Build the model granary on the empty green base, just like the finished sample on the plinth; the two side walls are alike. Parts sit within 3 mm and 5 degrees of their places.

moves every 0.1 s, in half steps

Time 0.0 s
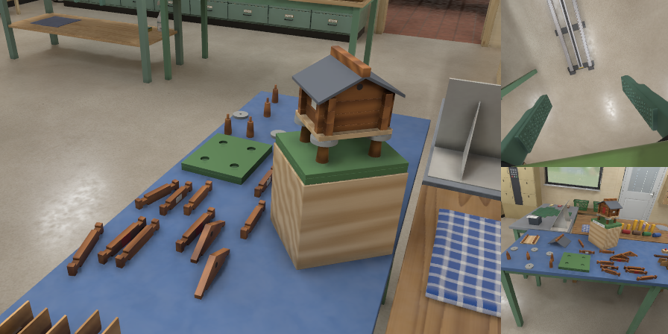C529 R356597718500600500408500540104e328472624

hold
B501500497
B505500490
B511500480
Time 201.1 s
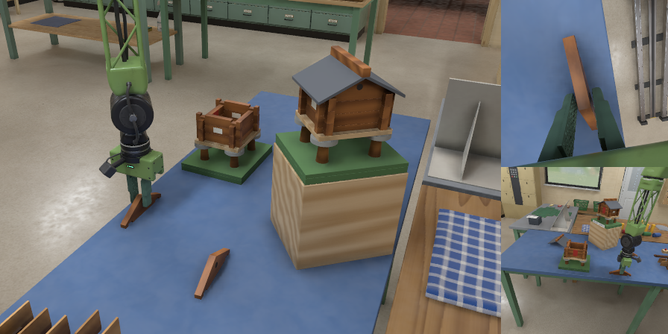C529 R440668493500600500408500540023e426490490

R498458498500500500503
R498450494
R495460488500500500503
R490478479
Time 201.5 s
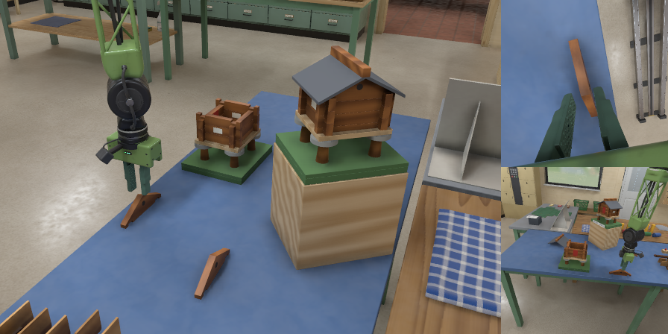C529 R439658492500600500408500540027e420481488

R490492479
hold
hold
R500500500
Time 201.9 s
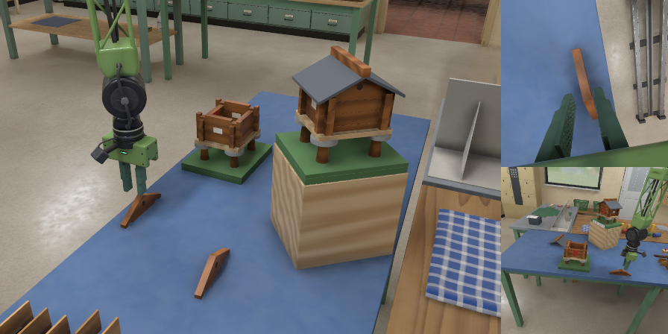C529 R438657490500600500408500540027e420480485

hold
hold
R500528500
R498556500
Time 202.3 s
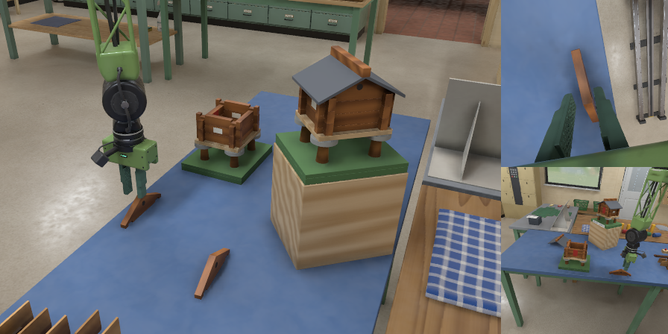C529 R438661489500600500408500540027e421482486

R500562500
R500544500
R500526500
R500518500500498500500
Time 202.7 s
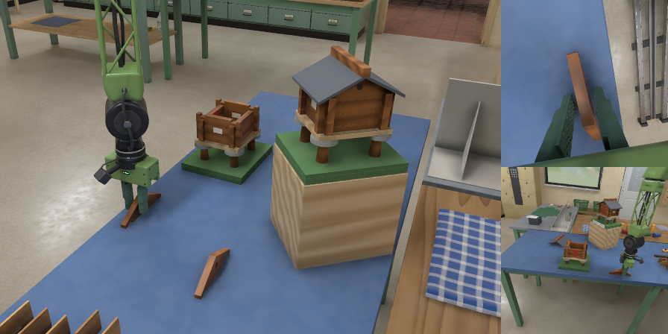C529 R438670489500600500408500539027e427491487

hold
hold
R500500500500500500473
R500500500
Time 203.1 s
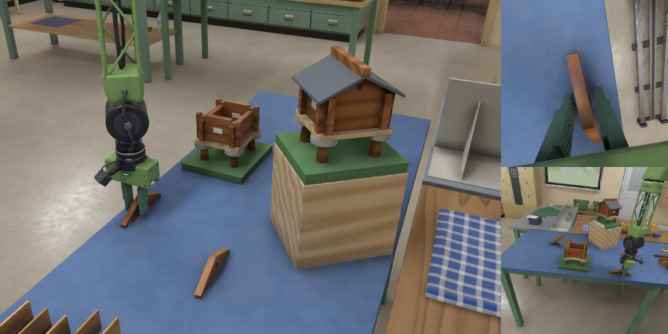C529 R438671489500600500408500539024e428492487

hold
hold
hold
hold
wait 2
